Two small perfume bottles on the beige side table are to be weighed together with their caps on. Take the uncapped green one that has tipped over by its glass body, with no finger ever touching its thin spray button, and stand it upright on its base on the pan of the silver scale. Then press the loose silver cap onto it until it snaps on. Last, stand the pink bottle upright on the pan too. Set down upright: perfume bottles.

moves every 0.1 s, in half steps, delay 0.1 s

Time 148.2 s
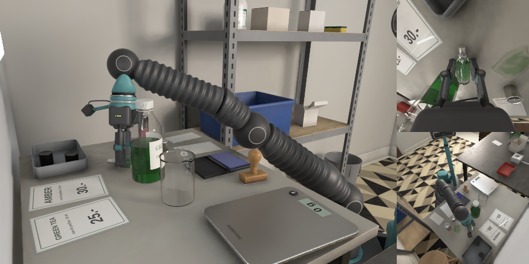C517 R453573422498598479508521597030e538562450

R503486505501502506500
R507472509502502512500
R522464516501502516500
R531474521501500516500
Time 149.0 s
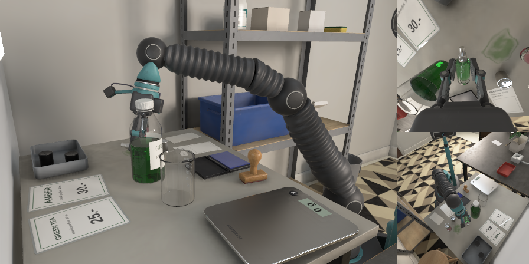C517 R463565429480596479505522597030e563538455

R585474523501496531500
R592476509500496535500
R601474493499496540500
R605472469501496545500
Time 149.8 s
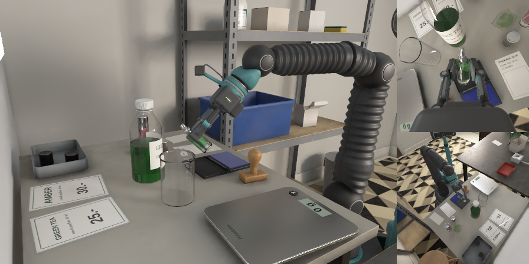C517 R501554419432570478487518597030e627521468

R562488395498494536500
R554490394499494532500
R551492393499496532500
R547492390499496532500
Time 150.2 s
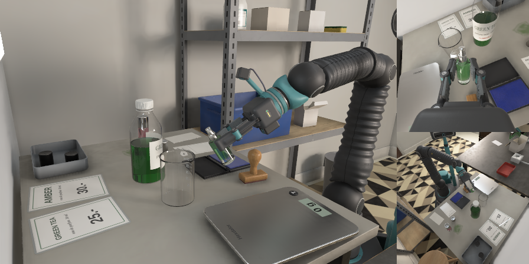C517 R514552397417551475479513597030e633522476

R548490386499496532500
R550490385499496532500
R550490383498496534500
R547494388500494535500
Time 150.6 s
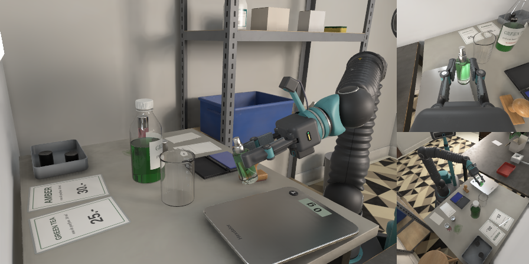C517 R524550373409530473474508596030e625521473

R543508400500494535500
R536524419499494532500
R520534453498496524500
R507530483499498516500
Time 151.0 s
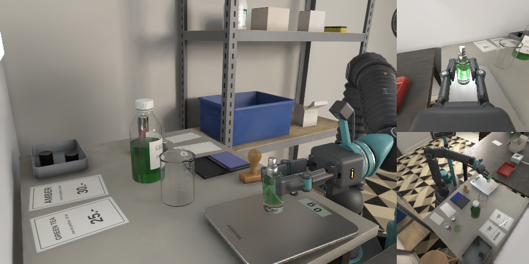C517 R532553353405509470470501595030e618521460

R500516500
hold
hold
hold
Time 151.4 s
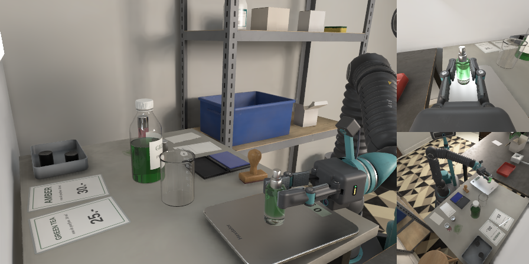C517 R533556352405504469469500595030e617521456

R500500500
hold
R500506500
R500514500
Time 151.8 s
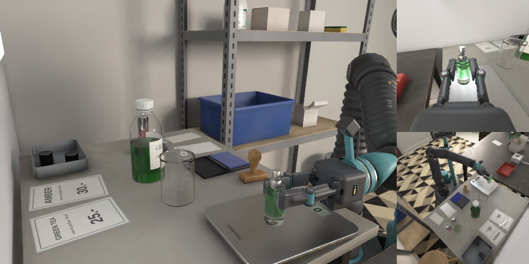C517 R533556352405504469469500595030e617521456

R500522500
R500524502
R500520502
R500514500
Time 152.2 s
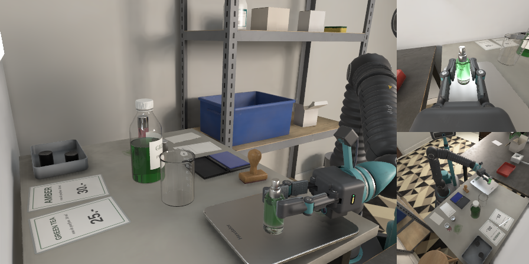C517 R533561352405504469469500595030e616521455

R500508500
hold
R498508500
hold
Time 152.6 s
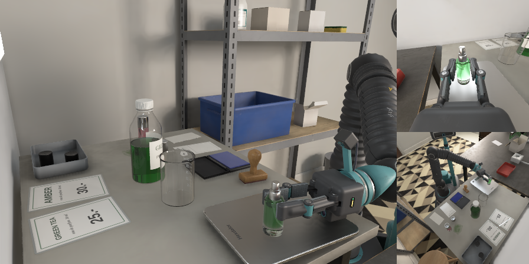C517 R533561353405503469469500595030e616521454

hold
R498506500
R498504500500500498523
hold
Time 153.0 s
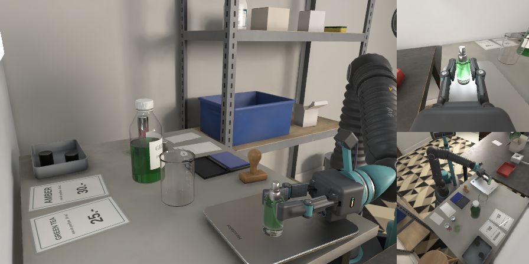C517 R533561352405503469469500595030e616521454

hold
R500504500
R500504500502500498500
hold
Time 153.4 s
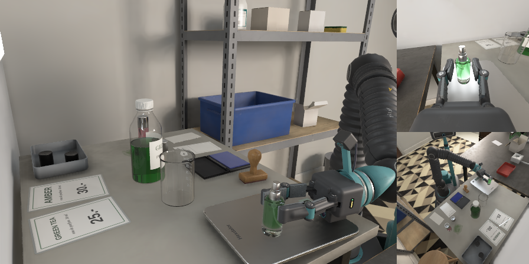C517 R533562352405503469469500595048e616521454

hold
hold
R502498500
R511490504500500498500
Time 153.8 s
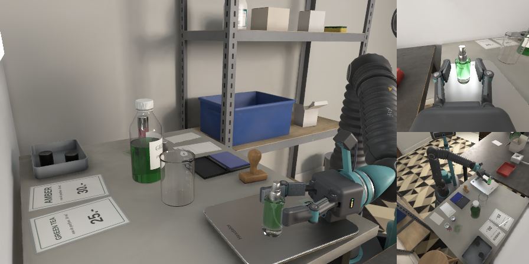C517 R533562352405504469469500595054e616521454

R522480512501500494500
R537462531502502488500
R539452555503504482500
R511460589504508476500
